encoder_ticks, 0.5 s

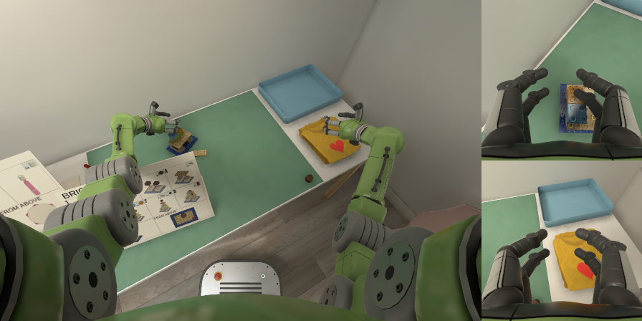R joints 30 -13 65 41 62 -66 50, 644 -360 223, 79 21 -57, 26 -97 0, 42, tips 19 -29 147, 18 29 146, -18 29 147, -18 -29 147. L joints 23 42 0 31 66 -60 28, 735 308 115, 65 -38 -66, -50 -87 0, 43, tips 18 29 147, 18 -29 147, -18 -29 147, -18 29 145. Torso joints 802. Base. Head 0 60. Camera 94 -3 870, 50 0 -87, 0 -100 0
2392,1901,2789,2509,2756,1292,2617,42,19,-29,147,18,29,146,-18,29,147,-18,-29,147,2307,2526,2053,2396,2804,1367,2369,43,18,29,147,18,-29,147,-18,-29,147,-18,29,145,802,0,0,2048,2049,2731

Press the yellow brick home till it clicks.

2391,1901,2791,2510,2755,1290,2620,42,19,-30,147,18,29,147,-18,29,146,-18,-29,147,2304,2485,2090,2432,2778,1342,2413,43,18,29,147,18,-30,146,-18,-28,146,-18,30,147,801,0,0,2048,2049,2731
